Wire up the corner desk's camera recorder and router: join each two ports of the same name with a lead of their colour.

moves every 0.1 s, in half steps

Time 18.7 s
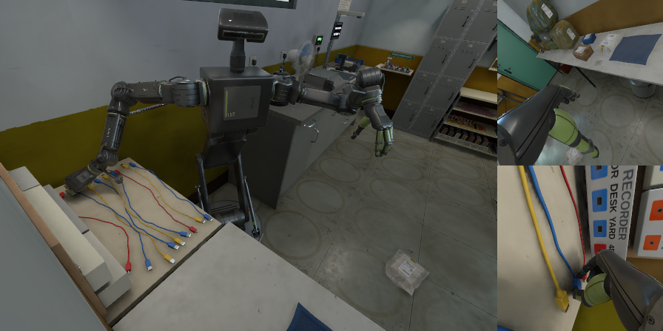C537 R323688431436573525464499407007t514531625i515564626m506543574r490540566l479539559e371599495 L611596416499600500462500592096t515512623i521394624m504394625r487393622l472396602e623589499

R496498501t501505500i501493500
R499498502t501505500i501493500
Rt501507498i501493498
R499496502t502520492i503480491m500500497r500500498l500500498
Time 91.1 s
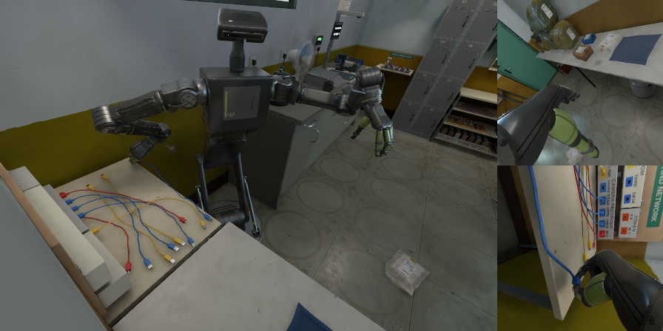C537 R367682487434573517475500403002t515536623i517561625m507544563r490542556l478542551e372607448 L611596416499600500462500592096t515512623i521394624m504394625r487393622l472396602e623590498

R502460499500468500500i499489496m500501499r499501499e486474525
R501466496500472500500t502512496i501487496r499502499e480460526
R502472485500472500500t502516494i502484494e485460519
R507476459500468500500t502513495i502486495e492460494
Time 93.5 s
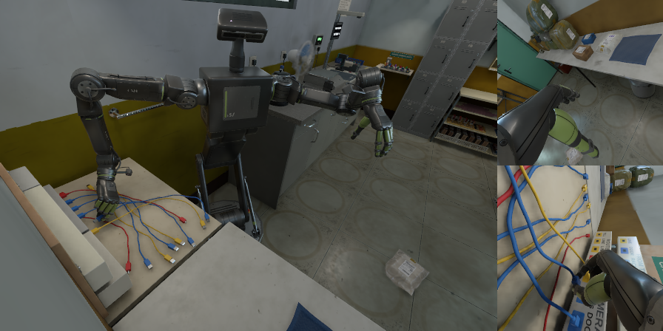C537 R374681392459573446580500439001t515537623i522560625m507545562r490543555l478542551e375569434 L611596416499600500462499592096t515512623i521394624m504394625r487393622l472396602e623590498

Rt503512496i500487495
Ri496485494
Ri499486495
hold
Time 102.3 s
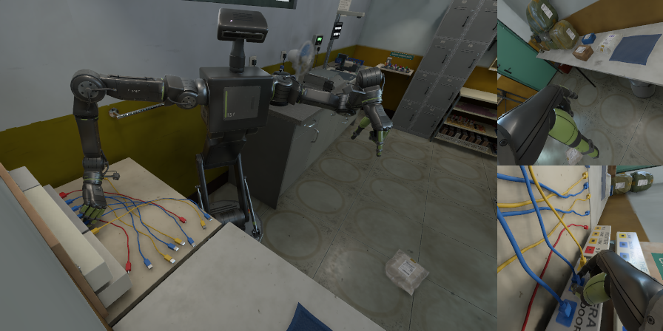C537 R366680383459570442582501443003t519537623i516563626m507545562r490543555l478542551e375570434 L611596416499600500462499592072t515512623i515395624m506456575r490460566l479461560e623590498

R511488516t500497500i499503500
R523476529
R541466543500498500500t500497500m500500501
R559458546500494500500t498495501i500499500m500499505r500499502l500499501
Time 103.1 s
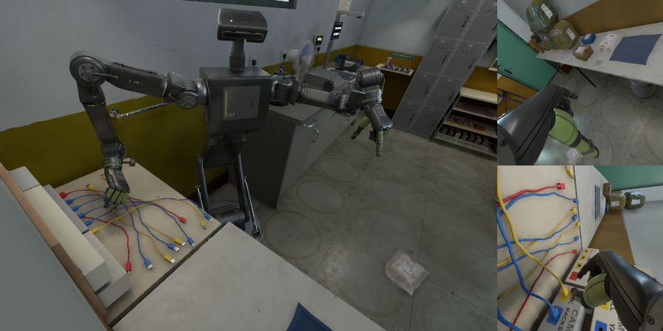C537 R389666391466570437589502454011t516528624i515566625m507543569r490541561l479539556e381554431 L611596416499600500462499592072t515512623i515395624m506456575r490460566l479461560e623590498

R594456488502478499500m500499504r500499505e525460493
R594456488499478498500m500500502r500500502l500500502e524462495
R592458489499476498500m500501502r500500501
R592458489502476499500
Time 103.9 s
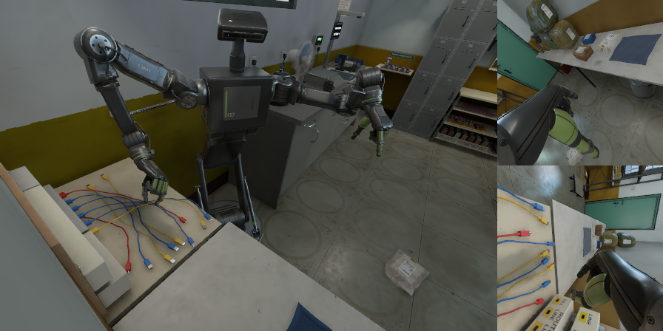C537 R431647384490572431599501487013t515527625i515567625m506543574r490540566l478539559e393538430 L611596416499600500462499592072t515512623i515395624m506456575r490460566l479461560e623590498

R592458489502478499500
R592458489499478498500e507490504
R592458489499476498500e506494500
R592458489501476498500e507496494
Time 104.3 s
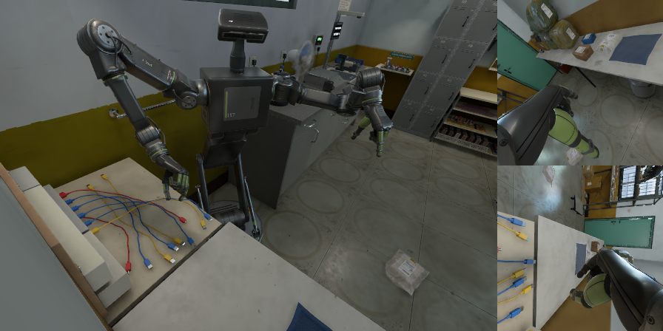C537 R453638381502572431600501504013t515527625i515567625m506544574r490540566l478539559e397534429 L611596416499600500462499592072t515512623i515395624m506456575r490460566l479461560e623590498

R592458487502478499500e507500490
R589458485502478499500e516500483
R588458488499476498500e523498479
R582460489499478498500
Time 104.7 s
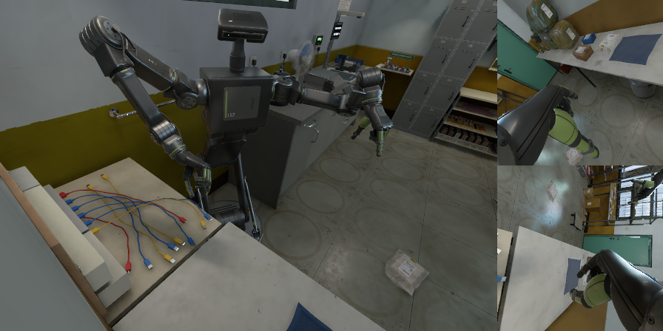C537 R473629378514573433598501521013t515527625i515567625m506544574r490540566l478539559e402533426 L611596416499600500462499592072t515512623i515395624m506456575r490460566l479461560e623590498

R566468492501484498500
R544478494501490498500
R520488498499494498500
hold
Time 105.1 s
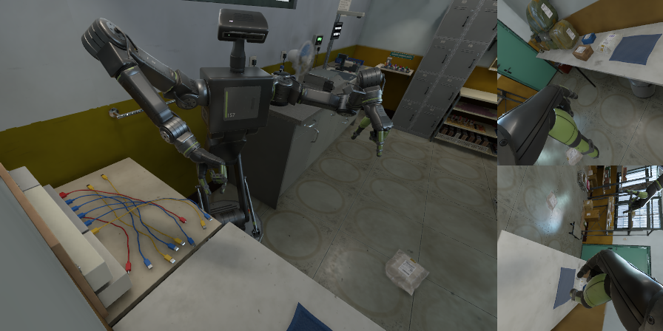C537 R484624376520573435596500529013t515527625i515567625m506544574r490540566l478539559e404534423 L612596416499600500462499592072t515512623i515395624m506456575r490460566l479461560e623590498

hold
hold
hold
hold
R498500501
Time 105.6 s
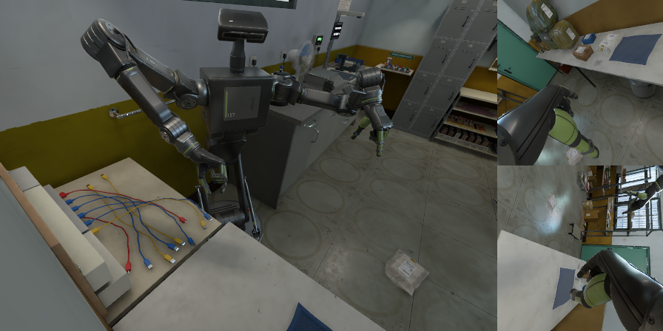C537 R484624376520573435596500530013t515527625i515567625m506544574r490540566l478539559e403534423 L611596416499600500462499592072t515512623i515395624m506456575r490460566l479461560e623590498

R496500501
hold
hold
hold
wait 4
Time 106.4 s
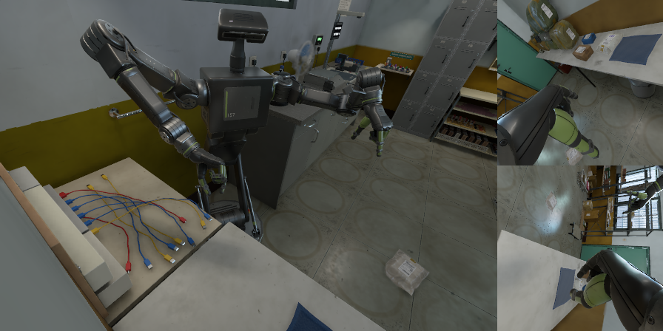C537 R484624376520573435596500529013t515527625i515567625m506544574r490540566l478539559e403535423 L611596416499600500462499592072t515512623i515395624m506456575r490460566l479461560e623590498

B500501495
B500502487
B500503477
B500505469
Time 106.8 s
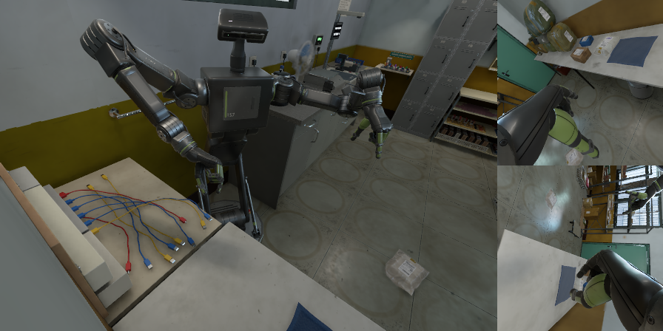C537 R480624377518573434597500526013t515527625i515567625m506544574r490540566l478539559e401535426 L609596412499600500465499594072t515512623i515395624m506456575r490460566l479461560e623590494

B500506460
B500507452
B500509445
B499510438
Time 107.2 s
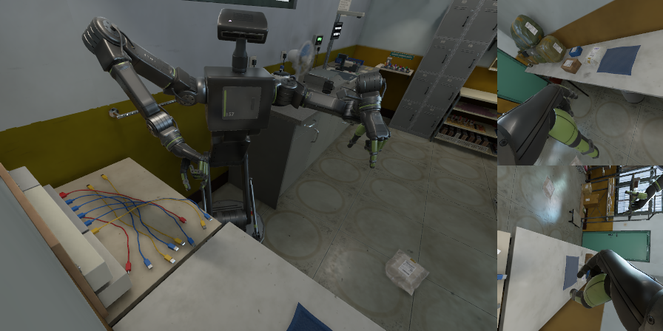C537 R465624381508573432599500512013t515527625i515567625m506544574r490540566l478539559e394535441 L598596397499600500479499598072t515512623i515395624m506456575r490460566l479461560e624590476

B500510432
B500511428
B500512425
B500512422
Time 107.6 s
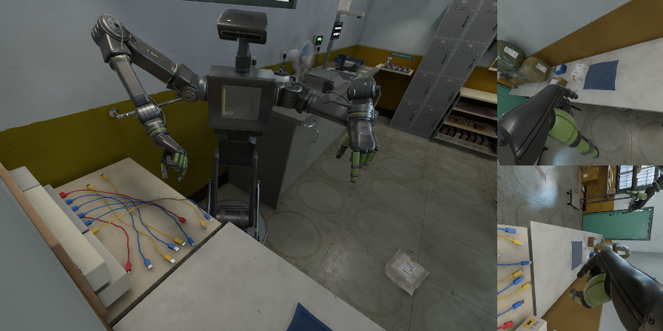C537 R444624391493573432599500490013t515527625i515567625m506544574r490540566l478539559e388535465 L577596378499600501501499600072t515512623i515395624m506456575r490460566l479461560e620590449

B500512420
B500512420
B500512421
B500512423
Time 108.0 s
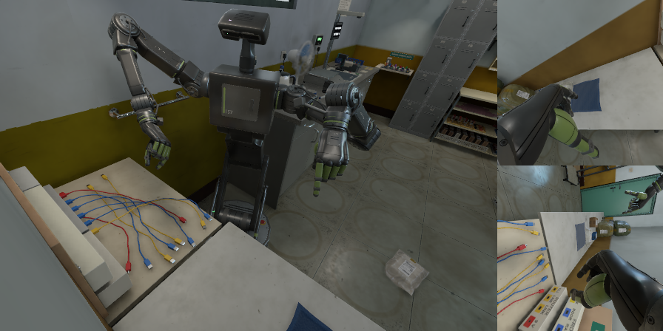C537 R424624408477573436594500466013t515527625i515567625m506544574r490540566l478539559e387535494 L549596362499600501525499597072t515512623i515395624m506456575r490460566l479461560e608590421

B500512426
B500511429
B500510434
B500509440
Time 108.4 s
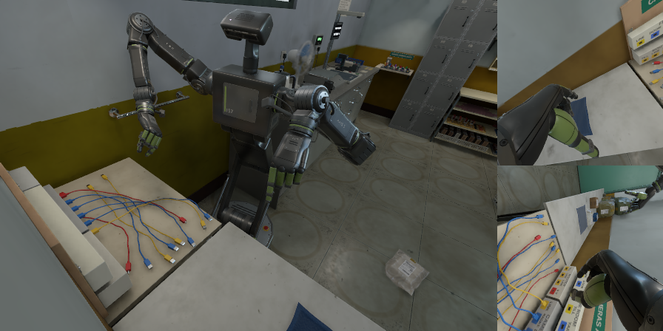C537 R410624426463573442584500446013t515527625i515567625m506544574r490540566l478539559e393535518 L522596354500600501546499589072t515512623i515395624m506456575r490460566l479461560e593590399

B500508447
B500507454
B500506462
B500505470
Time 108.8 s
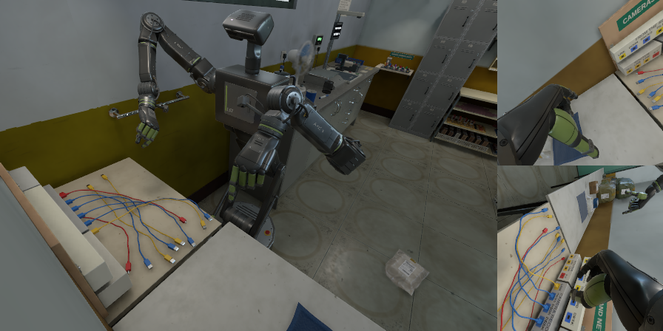C537 R403624440455573448576500434013t515527625i515567625m506544574r490540566l478539559e399535533 L504596353500600501558499581072t515512623i515395624m506456575r490460566l479461560e580590386

B500503480
B500501489
B500500495
B499501493
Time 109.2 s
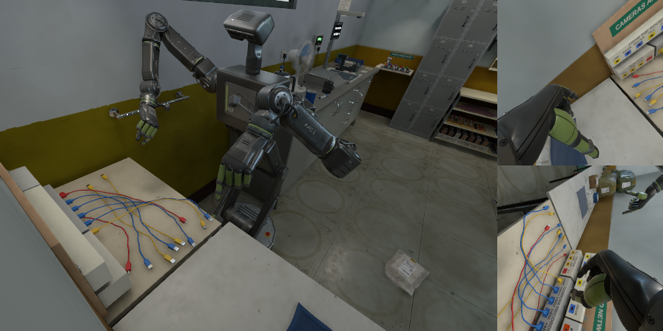C537 R401624444453573450573500431013t515527625i515567625m506544574r490540566l478539559e401535538 L498596353500600501562499579072t515512623i515395624m506456575r490460566l479461560e576590383

B497501484
B496502473
B495503465
B494504457
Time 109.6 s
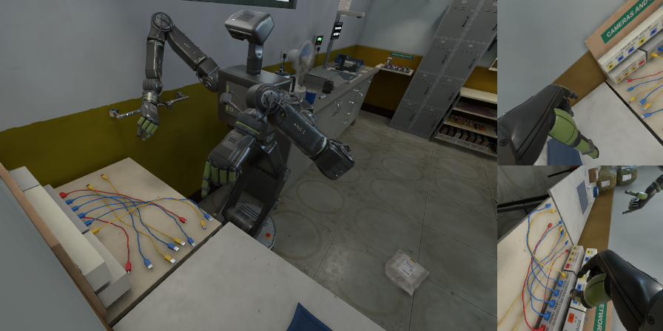C537 R399624454450573454567500426013t515527625i515567625m506544574r490540566l478539559e406535546 L489596355500600501567499574072t515512623i515395624m506456575r490460566l479461560e569590380

B493504449
B492504442
B492504436
B491505431
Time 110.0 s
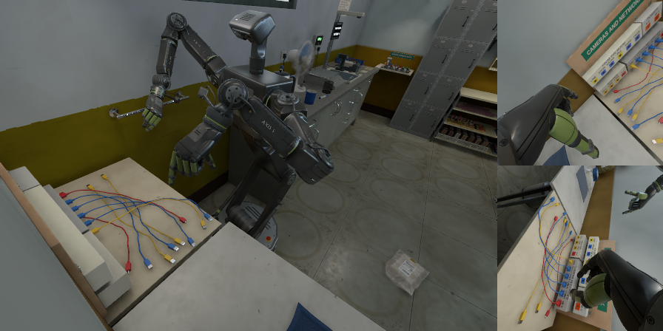C537 R396624476442573463554500416013t515527625i515567625m506544574r490540566l478539559e420535566 L468596363500600501579499561072t515512623i515395624m506456575r490460566l479461560e550590373

B490506427
B490506424
B490506422
B489506420
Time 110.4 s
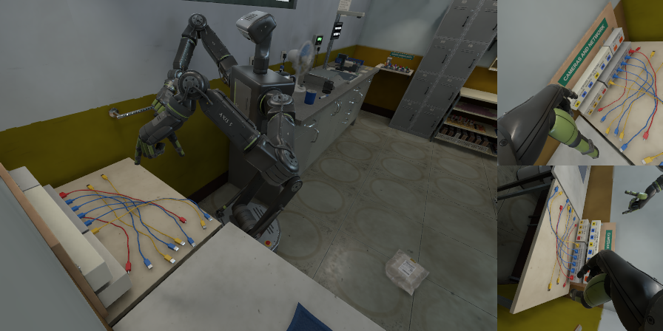C537 R399624505435573478533500405013t515527625i515567625m506544574r490540566l478539559e442535587 L442596379500600501591499541072t515512623i515395624m506456575r490460566l479461560e525590370

B489506420
B489506421
B490506424
B490506428
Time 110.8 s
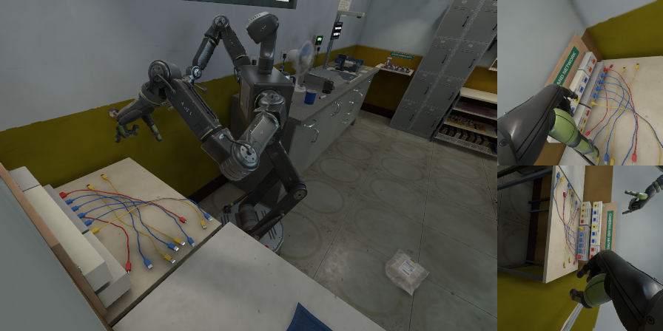C537 R408624535432573494509500400013t515527625i515567625m506544574r490540566l478539559e471535604 L420596402500600501598499518072t515512623i515395624m506456575r490460566l479461560e498590373

B491505432
B492505437
B492505443
B493504450
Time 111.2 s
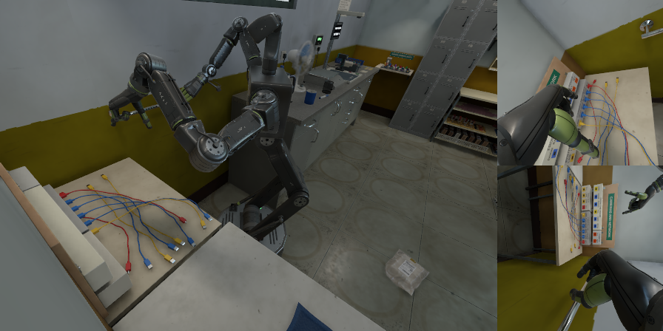C537 R421624556432573507489500401013t515527625i515567625m506544574r490540566l478539559e496535612 L406596423501600501600499498072t515512623i515395624m506456575r490460566l479461560e478590379

B494503459
B496502467
B497501475
B498501484
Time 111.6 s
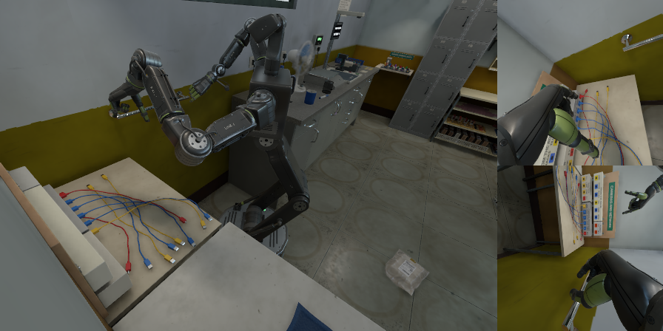C537 R430624566433573515478500402013t515527625i515567625m506544574r490540566l478539559e510535614 L401596436501600501599499488072t515512623i515395624m506456575r490460566l479461560e467590385

B499501493
hold
hold
hold
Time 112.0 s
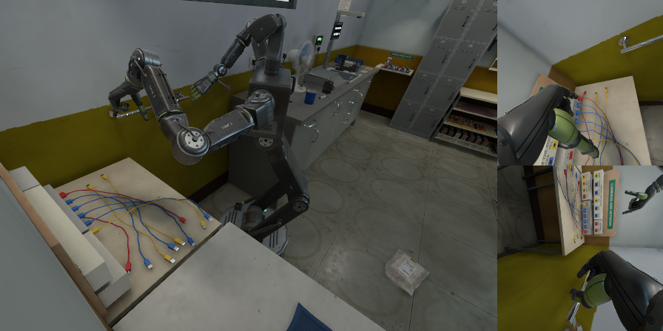C537 R431624567434573516477500403013t515527625i515567625m506544574r490540566l478539559e512535614 L400596437501600501599499486072t515512623i515395624m506456575r490460566l479461560e466590386

hold
hold
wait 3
R502502499 L502502499
R502514499e498516501 L502514499e498516501
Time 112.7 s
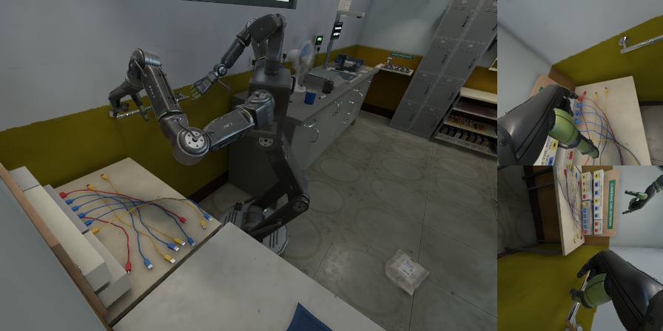C537 R431625567434573516477500403013t515527625i515567625m506544574r490540566l478539559e512535614 L401596437501600501599499486072t515512623i515395624m506456575r490460566l479461560e466590385

R502530501e501534502 L502530501e498532501
R502542501e496544501 L502542501e500542500
R502546499e491542498 L502544501e502544499
R502544499e493542498 L502544499e502544499
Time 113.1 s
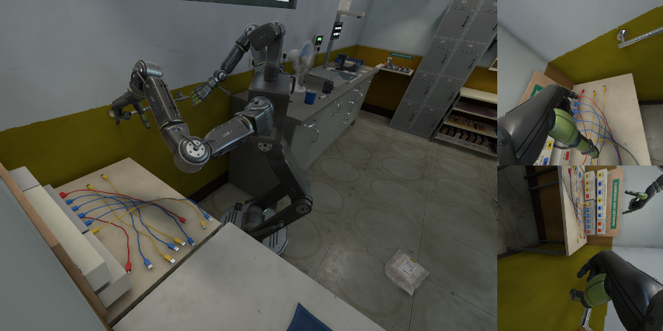C537 R431634567433573516477500403013t515527625i515567625m506544574r490540566l478539559e510543614 L401605437501600501599499486072t515512623i515395624m506456575r490460566l479461560e466598385

R502540499e500542500 L502540499e500542500
R502534499e505542503 L502534499e497540503
R502524501e511538503 L502524501e493534504
Re509520502 Le495518504
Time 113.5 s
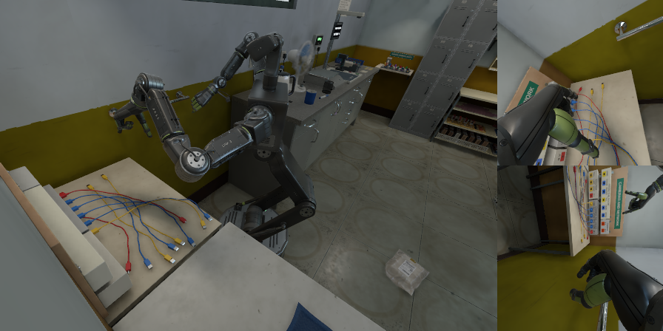C537 R431642567434573516477500403013t515527625i515567625m506544574r490540566l478539559e511552614 L400613437501600501599499486072t515512623i515395624m506456575r490460566l479461560e466607386

hold
R502498499 L502496499
hold
hold
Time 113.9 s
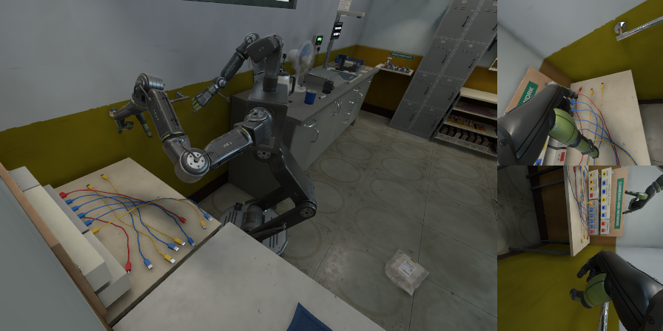C537 R431642567434573516477500403013t515527625i515567625m506544574r490540566l478539559e512552614 L401613437501600501599499486072t515512623i515395624m506456575r490460566l479461560e466608386

hold
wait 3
L502500499
L503504495499498498500
L506510490501496498500
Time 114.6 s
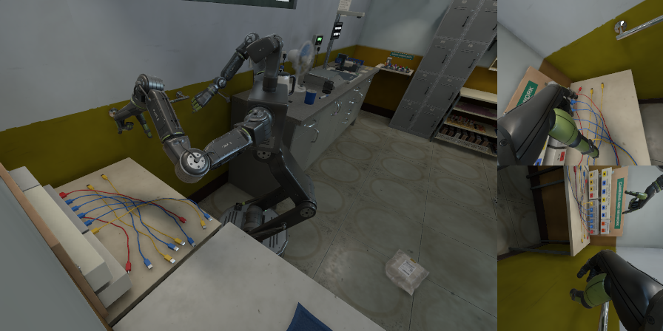C537 R431642567434573516477500403013t515527625i515567625m506544574r490540566l478539559e512552614 L401614437501600501599499487072t515512623i515395624m506456575r490460566l479461560e466608386

L506516484503492495500
R502498499 L508524475504490493500e514512490
L510532468504486491500e518520489
L514538461503484489500e523518485
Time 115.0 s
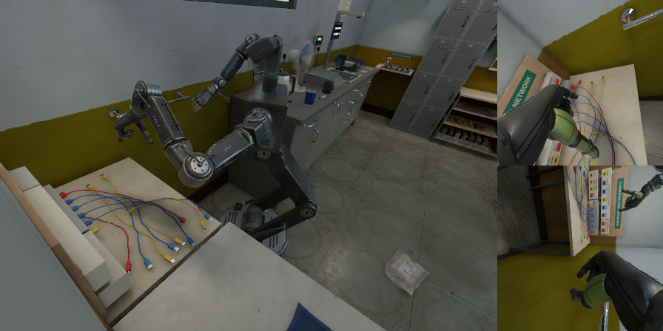C537 R431642567434573516477500403013t515527625i515567625m506544574r490540566l478539559e512552614 L402620432507600504600494495072t515512623i515395624m506456575r490460566l479461560e469611383

L517542456503480487500e528516482
L521548448502478485500e532518481
L524550444502476485500e536516480
L529552440500474484500e543514475
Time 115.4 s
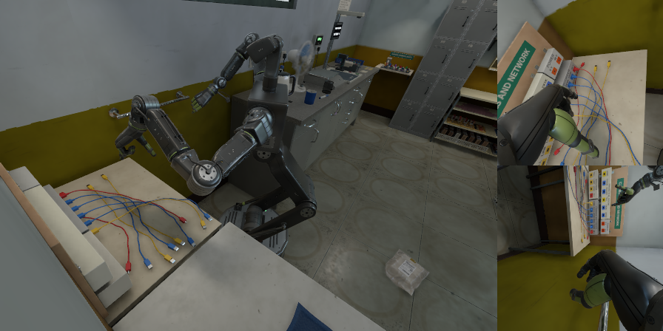C537 R431642567433573516477500403013t515527625i515567625m506544574r490540566l478539559e512552614 L407630421517598508598483511072t515512623i515395624m506456575r490460566l479461560e477614379

L536552436500472484500e544508477
L541550432497468482500e547506476
L545548429493468481500e547496476
L548544428491468482500e549488476
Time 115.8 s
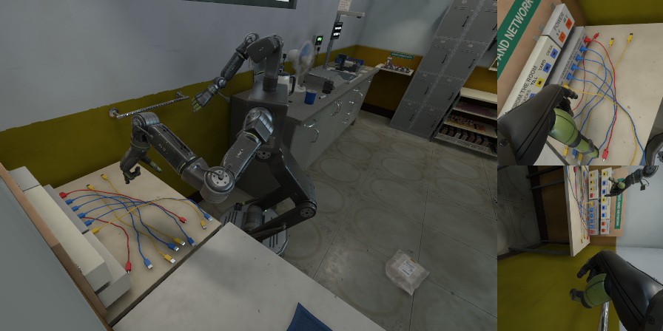C537 R431642567434573516477500403013t515527625i515567625m506544574r490540566l478539559e512552614 L416642406528595511589470533072t515512623i515395624m506456575r490460566l479461560e487615373

L552536427491468482500e548484478
L555530429487468483500e545478481
L555524431483468484500e539472485
L554518435481470485500e537462485
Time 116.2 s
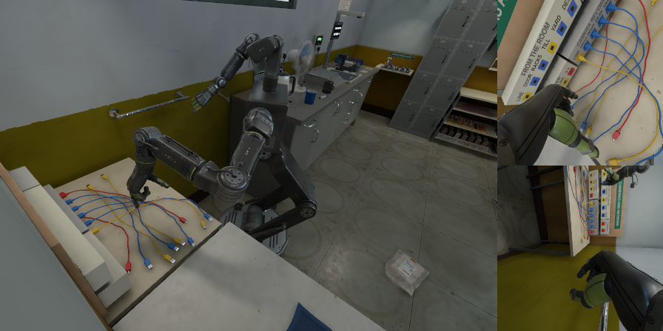C537 R431642567433573516477500403013t515527625i515567625m506544574r490540566l478539559e511552614 L428650389537592510574464557072t515512623i515395624m506456575r490460566l479461560e498610369

L550510440481472485500e530458489
L548502447479476485500e521458492
L543496453476478488500e515454496
Re499498498 L538494458476480488500e508452500
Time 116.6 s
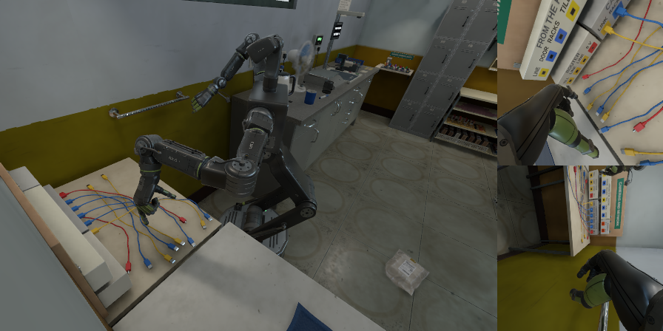C537 R431642567433573516477500403013t515527625i515567625m506544574r490540566l478539559e512552614 L438651377546589504557467575072t515512623i515395624m506456575r490460566l479461560e503599367

L532488464476482488500e501454502
L523488473476486488500e488452508
L517486479474490491500
L511488489477492492500
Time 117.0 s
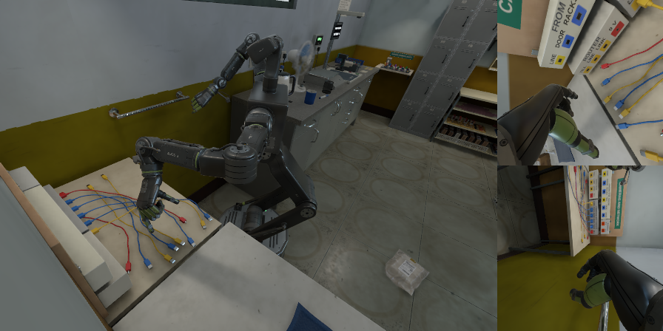C537 R431642567434573516477500403013t515527625i515567625m506544574r490540566l478539559e512553613 L444649369553584494545478586072t515512623i515395624m506456575r490460566l479461560e501589368

L507488494479494493500
L503492497479496493500
L499494502481498493500e467472515
L495496505484500494500
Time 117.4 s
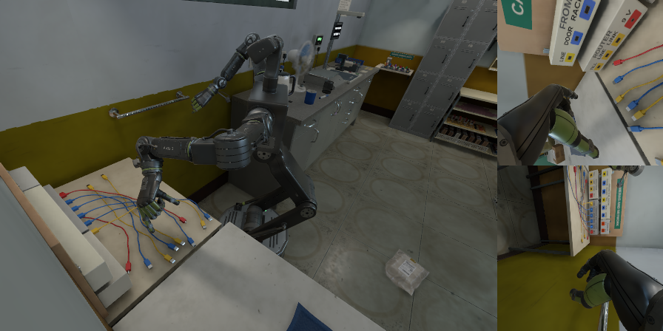C537 R431642567433573516477500403013t515527625i515567625m506544574r490540566l478539559e512552613 L445647368558580483541489590072t515512623i515395624m506456575r490460566l479461560e495581372

L496498507486500496500
L496500509488500495500e471488514
L497502511489502497500e474496511
L496504509491502498500e478496510
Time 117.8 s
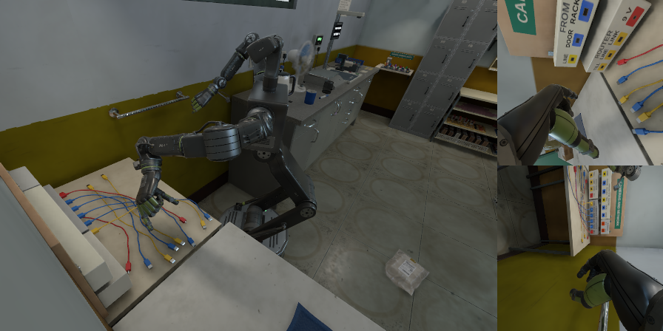C537 R431642567434573516477500403013t515527625i515567625m506544574r490540566l478539559e511552613 L444647369561575475542497591072t515512623i515395624m506456575r490460566l479461560e489578375

L496502509493502498500e482496509
L496500507495502497500
L500500506
hold
